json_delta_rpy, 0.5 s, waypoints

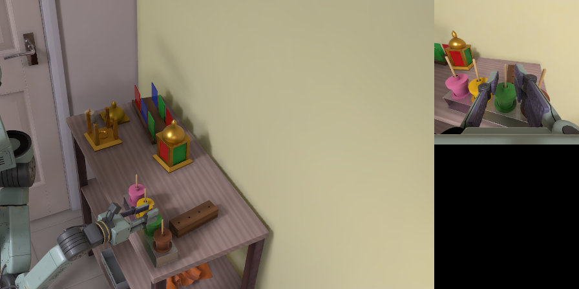R 527 -341 145, 95 24 -18, 24 -97 0, 30. Base. Camera 117 -1295 1288, 42 64 -64, 87 -49 8

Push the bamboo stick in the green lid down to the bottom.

{"arm": {"position": {"x": -57.5, "y": -45.9, "z": 75.8}, "rotation": {"roll": -1.0, "pitch": 3.0, "yaw": 2.2}}, "base": {"forward": -0.3, "left": -0.4, "turn_left": 0.1}}
